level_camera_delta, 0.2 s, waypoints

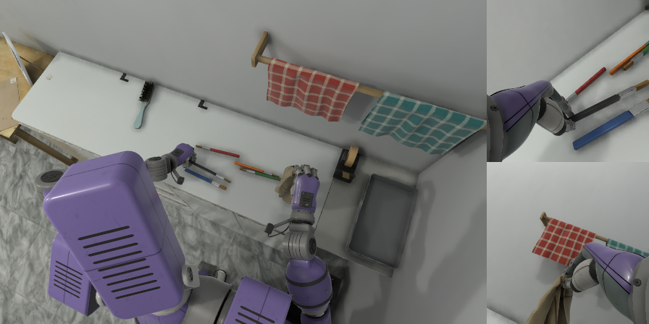R 90 869 305, 1 63 78, 26 -75 60, 0, tips 15 42 125, 22 51 126, 5 48 126, -13 47 121. L -300 1125 445, 4 100 6, -44 7 -89, 5, tips 15 -35 125, 21 -54 126, 3 -55 126, -13 -47 122. Base. Camera 1965, -8 93 36, 100 8 0

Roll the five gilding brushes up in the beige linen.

R500500500t502522490i497486494m500493496r500500500 L500504500500500500495t501480493i499513495m501508496r500500500 B500500500
